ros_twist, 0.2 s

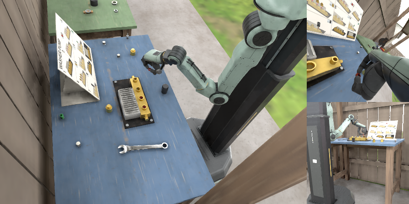R 381 -292 931, -4 -15 -99, 37 -92 13, 4, tips 22 39 128, 24 70 131, 9 54 76, -14 52 68. Base. Camera 813 484 1817, -32 -51 -80, -91 41 11

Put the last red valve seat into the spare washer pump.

twist: {linear: {x: 0.182, y: 0.141, z: 0.006}, angular: {x: 0.11, y: -0.11, z: -0.05}}
gripper: {position: 0.000}
thumb: {thumb_x: 0.000, thumb_y: 0.000, thumb_z: 0.000}
index: {index_x: 0.000, index_y: 0.000, index_z: 0.000}
middle: {middle_x: 0.000, middle_y: 0.000, middle_z: 0.000}
ring: {ring_x: 0.000, ring_y: 0.000, ring_z: 0.000}
cmd_vel: {linear: {x: 0.000, y: 0.000}, angular: {z: 0.00}}
